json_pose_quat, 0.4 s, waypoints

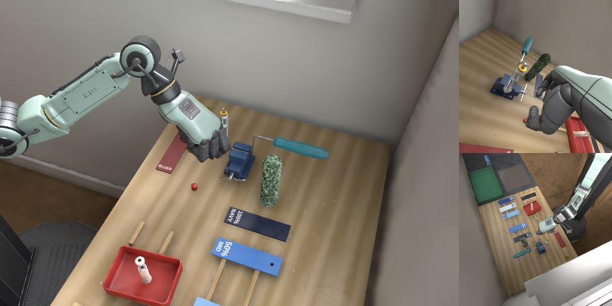R 582 6 113, 0 0 -100, 80 -60 0, 15, tips 22 32 129, 23 80 130, 8 53 89, -13 48 79. Base. Camera 611 -632 859, 3 64 -76, 100 -6 -1
{"arm": {"position": [0.582, 0.006, 0.113], "rotation": [0.001, 0.893, 0.449, 0.000], "gripper": 0.015, "thumb": [0.022, 0.032, 0.129], "index": [0.023, 0.080, 0.130], "middle": [0.008, 0.053, 0.089], "ring": [-0.013, 0.048, 0.079]}, "base": [0.000, 0.000, 0.000]}

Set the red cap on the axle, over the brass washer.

{"arm": {"position": [0.552, -0.022, 0.022], "rotation": [-0.002, 0.907, 0.421, 0.001], "gripper": 0.016, "thumb": [0.022, 0.032, 0.128]}}
